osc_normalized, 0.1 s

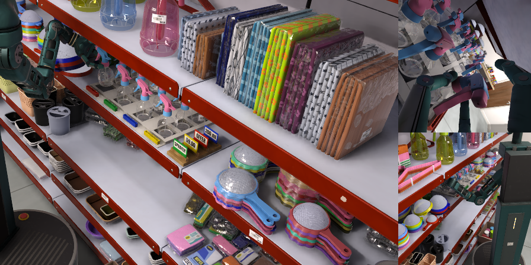R 234 431 497, 93 -29 -23, -15 -87 47, 67, tips 0 -25 152, 63 37 152, -24 14 155. Base. Camera 940 -1126 1315, -14 82 -56, 96 25 12

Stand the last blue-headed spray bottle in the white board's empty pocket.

[0.002, 0.001, -0.027, -0.017, 0.009, -0.031, 0.30, 0.000, 0.000, 0.000, 0.000, 0.000, 0.000, 0.000, 0.000, 0.000, 0.000, 0.000, 0.000]
